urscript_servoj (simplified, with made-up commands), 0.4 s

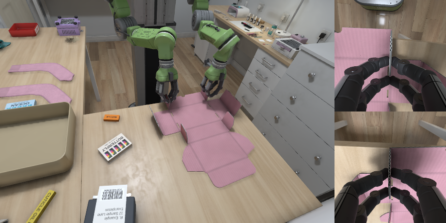R joints -20 -33 53 87 29 -108 -38, 440 -93 53, 31 1 -95, -3 100 0, 0, tips 18 -6 146, 18 6 146, -18 5 146, -18 -7 146. L joints -12 -25 72 54 45 -126 -31, 457 118 60, 0 0 -100, -4 100 0, 0, tips 18 6 146, 18 -7 146, -18 -5 145, -18 5 145. Torso joints 742. Base. Camera 972 -339 566, -63 30 -71, 35 93 8
right: servoj([-0.3486, -0.5841, 0.9166, 1.5247, 0.5063, -1.8907, -0.6613])
right: rq_move(255)
right: set_thumb([0.018, -0.006, 0.146])
right: set_index([0.018, 0.006, 0.146])
right: set_middle([-0.018, 0.005, 0.146])
right: set_ring([-0.018, -0.007, 0.146])
left: servoj([-0.2079, -0.4323, 1.2622, 0.9345, 0.7783, -2.2006, -0.5495])
left: rq_move(255)
left: set_thumb([0.018, 0.006, 0.146])
left: set_index([0.018, -0.007, 0.146])
left: set_middle([-0.018, -0.005, 0.145])
left: set_ring([-0.018, 0.005, 0.145])
set_torso([0.742])
set_base([0.000, 0.000, 0.0000])

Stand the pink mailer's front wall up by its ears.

right: servoj([-0.2825, -0.3520, 1.0410, 1.1452, 0.8014, -2.2652, -0.5061])
right: set_thumb([0.018, 0.014, 0.133])
right: set_index([0.018, -0.024, 0.127])
right: set_middle([-0.018, -0.027, 0.124])
right: set_ring([-0.018, 0.024, 0.125])
left: servoj([-0.1978, -0.3638, 1.2366, 0.8880, 0.7743, -2.1941, -0.5630])
left: set_thumb([0.018, -0.015, 0.133])
left: set_index([0.018, 0.025, 0.125])
left: set_middle([-0.018, 0.025, 0.125])
left: set_ring([-0.018, -0.025, 0.125])
